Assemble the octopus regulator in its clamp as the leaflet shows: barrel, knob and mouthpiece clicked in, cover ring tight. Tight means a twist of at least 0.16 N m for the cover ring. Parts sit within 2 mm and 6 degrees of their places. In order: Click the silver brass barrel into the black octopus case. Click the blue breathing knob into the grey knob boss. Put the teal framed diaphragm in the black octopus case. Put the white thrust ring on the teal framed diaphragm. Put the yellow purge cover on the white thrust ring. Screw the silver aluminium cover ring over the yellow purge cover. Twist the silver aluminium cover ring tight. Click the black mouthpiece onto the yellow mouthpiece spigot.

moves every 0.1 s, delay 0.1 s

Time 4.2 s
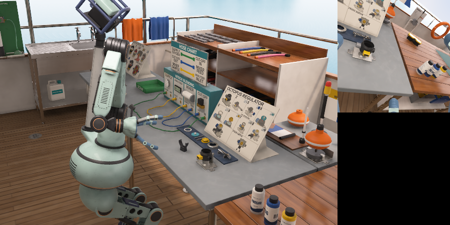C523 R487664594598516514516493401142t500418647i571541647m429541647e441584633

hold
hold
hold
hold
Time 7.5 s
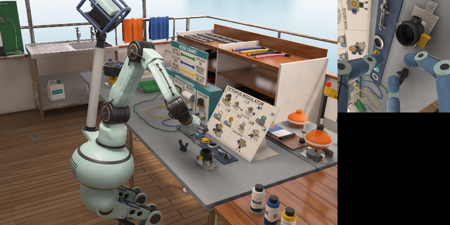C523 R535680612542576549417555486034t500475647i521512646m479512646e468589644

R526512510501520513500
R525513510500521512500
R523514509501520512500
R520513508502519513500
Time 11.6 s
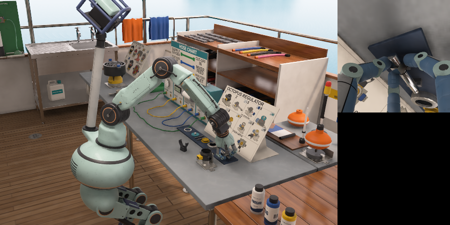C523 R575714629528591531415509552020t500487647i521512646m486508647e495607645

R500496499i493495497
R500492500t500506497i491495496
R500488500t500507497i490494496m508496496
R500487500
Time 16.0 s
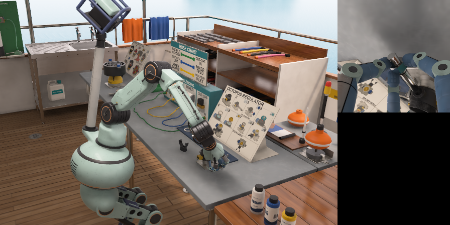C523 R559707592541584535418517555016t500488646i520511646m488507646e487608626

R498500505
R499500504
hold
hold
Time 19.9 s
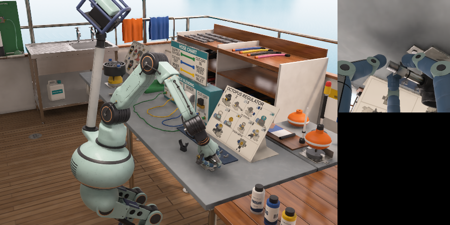C523 R555708597544587523454500589025t500480647i518510647m482510647e483600635

R500500500t500505500i496497500m505498500
Rt500505500i500500499m500500499
Rt500502499i496498498m505498498
R500500500t500507496i489494494m512494494
Rt500512494i482490491m518490491
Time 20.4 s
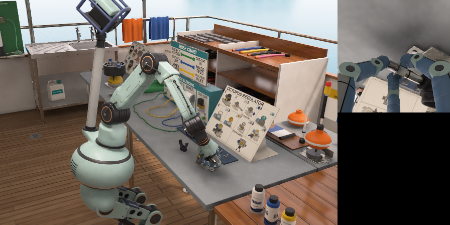C523 R555708597544587522454500589021t500484647i517510647m483509647e483600635

Rt500513493i481490490m519490489
Rm518491490
R499500502
R498499503i482492491
R497499505
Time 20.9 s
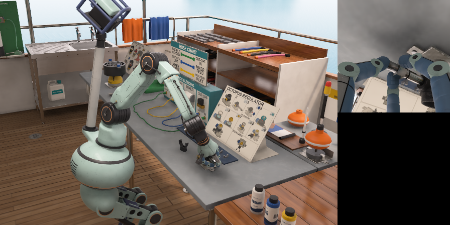C523 R555708598544587522454501589017t500485646i516507646m485507646e483600635

R496500507
R496500509
R495500510i482496491m518495491
R494500511501500500500
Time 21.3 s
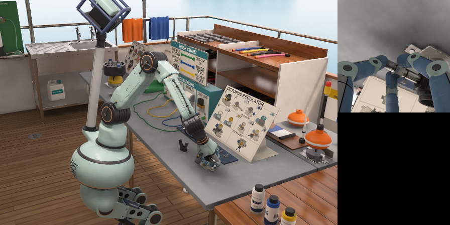C523 R554708599545587522455501589018t500482647i516505646m485505646e482599636

R494500512
R494500512
R494500512501499500500
R494500512
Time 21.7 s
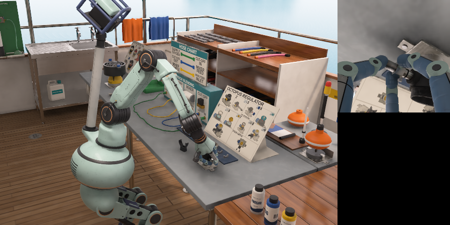C523 R552708602545587522455501589018t500482647i516505646m485505646e481598638

R494500512
R495500511
R495500510
R496500509
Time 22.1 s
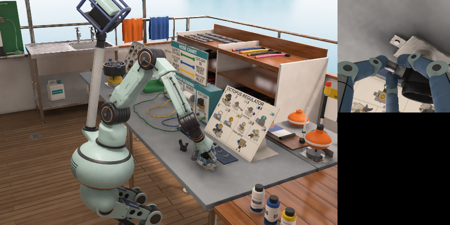C523 R551708606545586522455501589018t500482647i516505646m485505646e480596640

R495500510
Ri482494490m518494490
hold
hold
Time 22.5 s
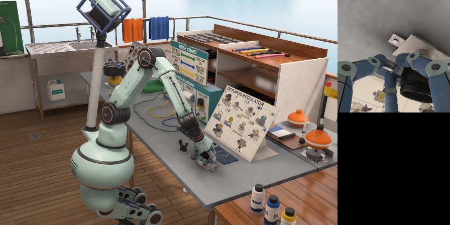C523 R550708606546586522455501589019t500480647i516503646m485503646e479595641

hold
R499500501
R502500496
R503500494
R503500494t500514494i482493490m518492490
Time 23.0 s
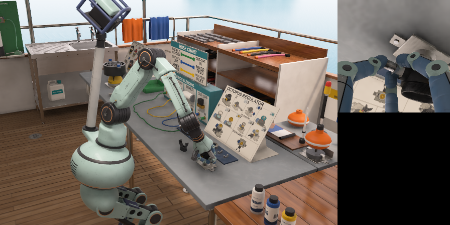C523 R551708606545586522455501589017t500482646i516505646m485505646e480596640

Rt500511495i482490489m518490489
hold
Ri481489488m520490488
hold
Rt500506497i485492492m515492492
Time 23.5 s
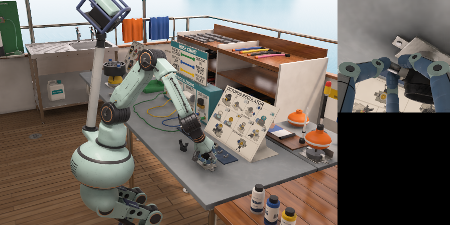C523 R551708605545586523454500589015t500487645i516507646m485506646e481597639

R500500500t500502499i495497498m505497498
R499499501t500499500i501501500m499500500
R500497500t500497500i503502500m497502500
R501493498t500496500i504503500m496503500
R502485495t500486500i510508500m490508500
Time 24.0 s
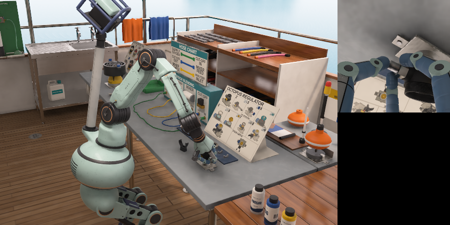C523 R551708604545586523454500589021t500484646i519508646m483507646e480597639

R503478493t500487501i510509500
R503472495i508508499m494505500
R502469497i502502500m498503500
R501475499i498499500
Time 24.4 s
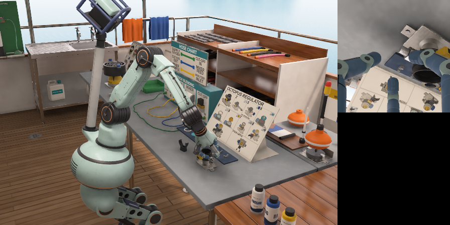C523 R552697602545586523454500589045t500471646i529517646m474514646e477594641

R501483500499499499500
R500492500
hold
R500500500
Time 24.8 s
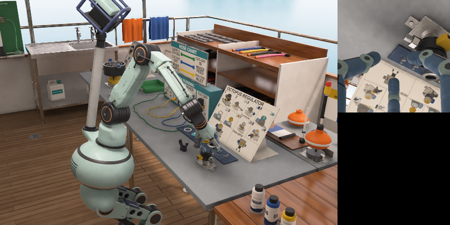C523 R553691602545586522454502589044t500470647i527515646m474515646e474592643

hold
B499500500
B491502500
B477505500
B462509500
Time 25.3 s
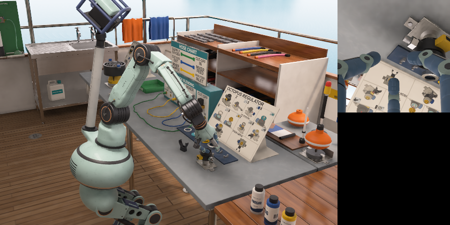C523 R551691602545586522453501589044t500470647i526515646m474515646e473592643

B452512500
B448513500
B450512500
R501500500 B458509500
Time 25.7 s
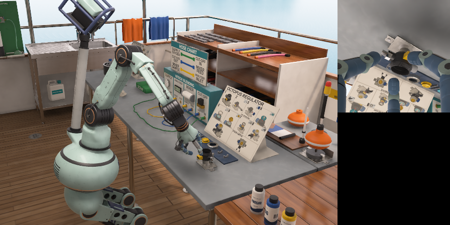C523 R529691596545586522454502589044t500470647i526515646m474515646e454592638

B472506500
B488503500
R503502501500500501500
R502501501
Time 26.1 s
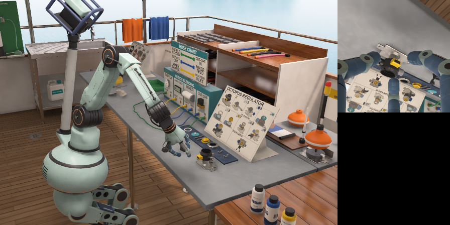C523 R519691593546586522454501589044t500470647i526515646m474515646e441592634

hold
hold
hold
hold
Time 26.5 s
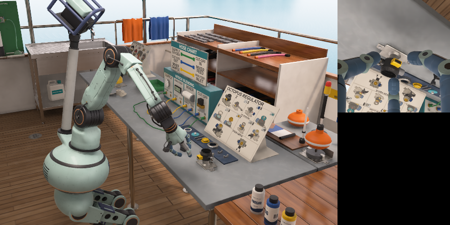C523 R520691593545586523454501589044t500470647i526515646m474515646e442592634

R500499501499498499500t500495500i504502500m496502500
R500499502497495498500t500492500i506504500m493504500
R500498503494491497500
R500496505492487496500
